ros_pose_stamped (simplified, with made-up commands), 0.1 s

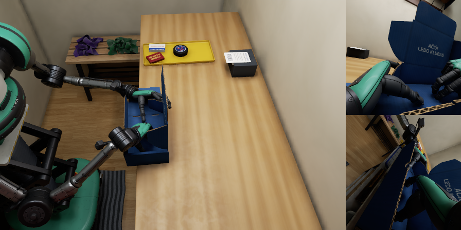R 563 -60 878, 38 -1 -92, 4 100 0, 92, tips 15 -6 124, 23 101 125, 7 100 125, -10 40 66, -21 39 60. L 604 87 885, 42 -81 -40, -84 -18 -51, 96, tips 38 10 122, 24 -107 124, 6 -106 125, -10 -40 66, -22 -39 60. Base. Camera 635 -650 1775, 3 63 -78, 100 -5 0
right_pose: {position: {x: 0.5633, y: -0.0596, z: 0.8784}, orientation: {x: 0.020, y: 0.980, z: -0.002, w: 0.196}}
right_gripper: {position: 0.0919}
right_thumb: {thumb_x: 0.0148, thumb_y: -0.0063, thumb_z: 0.1244}
right_index: {index_x: 0.0233, index_y: 0.1014, index_z: 0.1254}
right_middle: {middle_x: 0.0066, middle_y: 0.0999, middle_z: 0.1254}
right_ring: {ring_x: -0.0103, ring_y: 0.0404, ring_z: 0.0658}
right_little: {little_x: -0.0212, little_y: 0.0390, little_z: 0.0597}
left_pose: {position: {x: 0.6041, y: 0.0868, z: 0.8853}, orientation: {x: 0.558, y: -0.625, z: 0.529, w: 0.135}}
left_gripper: {position: 0.0960}
left_thumb: {thumb_x: 0.0381, thumb_y: 0.0101, thumb_z: 0.1218}
left_index: {index_x: 0.0236, index_y: -0.1074, index_z: 0.1236}
left_middle: {middle_x: 0.0060, middle_y: -0.1062, middle_z: 0.1253}
left_ring: {ring_x: -0.0102, ring_y: -0.0400, ring_z: 0.0659}
left_little: {little_x: -0.0217, little_y: -0.0389, little_z: 0.0598}
base: {forward: 0.0000, left: 0.0000, turn_left: 0.000}

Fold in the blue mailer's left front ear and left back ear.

right_pose: {position: {x: 0.5643, y: -0.0607, z: 0.8591}, orientation: {x: 0.020, y: 0.981, z: -0.005, w: 0.195}}
right_gripper: {position: 0.0916}
right_thumb: {thumb_x: 0.0146, thumb_y: -0.0063, thumb_z: 0.1244}
right_index: {index_x: 0.0239, index_y: 0.1005, index_z: 0.1257}
right_middle: {middle_x: 0.0065, middle_y: 0.1002, middle_z: 0.1254}
right_ring: {ring_x: -0.0103, ring_y: 0.0406, ring_z: 0.0652}
right_little: {little_x: -0.0210, little_y: 0.0393, little_z: 0.0598}
left_pose: {position: {x: 0.6050, y: 0.0889, z: 0.8877}, orientation: {x: 0.552, y: -0.638, z: 0.522, w: 0.124}}
left_thumb: {thumb_x: 0.0154, thumb_y: 0.0153, thumb_z: 0.1199}
left_index: {index_x: 0.0254, index_y: -0.1083, index_z: 0.1226}
left_ring: {ring_x: -0.0103, ring_y: -0.0398, ring_z: 0.0658}
left_little: {little_x: -0.0220, little_y: -0.0384, little_z: 0.0598}
base: {forward: 0.0001, left: 0.0000, turn_left: 0.000}
